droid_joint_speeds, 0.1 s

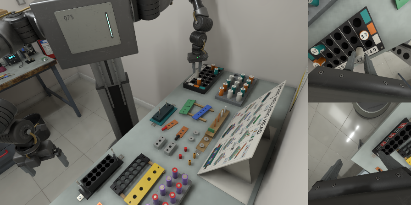R joints 83 39 -102 107 -76 -10 158, 472 -265 143, 0 0 -100, 0 100 0, 110. L joints 79 131 -136 127 -39 -23 -116, 0 538 99, 0 0 -100, -14 -99 0, 25. Torso joints 852. Base. Camera 927 92 713, -76 12 -64, 25 96 -12

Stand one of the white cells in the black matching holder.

[0.00, -0.02, 0.00, -0.01, -0.01, 0.00, 0.02, 0.00, 0.00, -0.01, 0.00, -0.03, 0.00, 0.02, 0.00, 1.00, 0.000, 0.000, 0.000, 0.00]
